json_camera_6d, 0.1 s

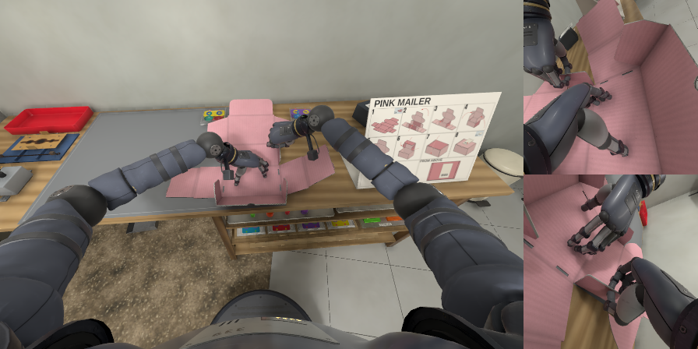R 63 -107 736, 1 20 98, -100 -2 1, 0, tips 17 38 106, 20 51 108, 6 43 67, -10 40 59, -21 40 53. L -39 14 707, 1 60 80, -92 32 -23, 95, tips 13 9 124, 21 -99 126, 5 -104 124, -12 -101 121, -28 -99 105. Base. Head -2 52. Camera 580, 0 -62 -79
{"right": {"position": [0.063, -0.107, 0.736], "rotation": [-0.022, 0.980, -0.196, -1.000, -0.020, 0.012], "gripper": 0.000, "thumb": [0.017, 0.038, 0.106], "index": [0.020, 0.051, 0.108], "middle": [0.006, 0.043, 0.067], "ring": [-0.010, 0.040, 0.059], "little": [-0.021, 0.040, 0.053]}, "left": {"position": [-0.039, 0.014, 0.707], "rotation": [0.390, 0.730, -0.561, -0.921, 0.318, -0.226], "gripper": 0.095, "thumb": [0.013, 0.009, 0.124], "index": [0.021, -0.099, 0.126], "middle": [0.005, -0.104, 0.124], "ring": [-0.012, -0.101, 0.121], "little": [-0.028, -0.099, 0.105]}, "base": [0.000, 0.000, 0.000], "head": [-0.029, 0.909]}

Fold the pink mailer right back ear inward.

{"right": {"position": [0.062, -0.092, 0.719], "rotation": [-0.018, 0.987, -0.161, -1.000, -0.015, 0.019], "gripper": 0.000, "thumb": [0.019, 0.049, 0.099], "index": [0.021, 0.039, 0.100], "middle": [0.006, 0.043, 0.064], "ring": [-0.010, 0.041, 0.057], "little": [-0.021, 0.041, 0.051]}, "left": {"position": [-0.041, 0.023, 0.716], "rotation": [0.393, 0.724, -0.567, -0.920, 0.308, -0.243], "gripper": 0.080, "thumb": [0.015, 0.005, 0.125], "index": [0.021, -0.099, 0.126], "middle": [0.004, -0.101, 0.125], "ring": [-0.012, -0.101, 0.121], "little": [-0.027, -0.101, 0.104]}, "base": [0.000, 0.000, 0.000], "head": [-0.029, 0.909]}
